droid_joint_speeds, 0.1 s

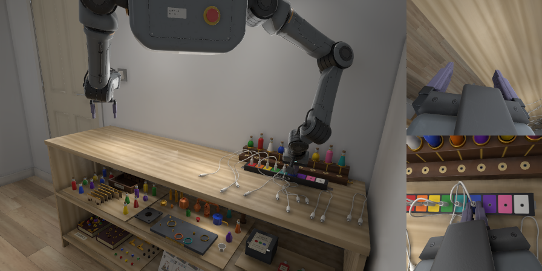R joints -9 68 -102 97 65 -38 93, 69 -486 54, 49 -32 -81, -55 -83 -1, 10. L joints 26 10 -7 74 54 -105 -51, 544 347 206, 0 0 -100, 0 -100 0, 94. Torso joints 788. Base. Camera -800 120 479, 94 -22 -28, -21 -98 3

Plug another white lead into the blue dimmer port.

[0.01, -0.06, 0.02, -0.07, -0.05, -0.01, 0.03, 1.00, 0.00, 0.00, 0.00, 0.00, 0.00, 0.00, 0.00, 0.00, -0.001, 0.000, 0.000, 0.00]
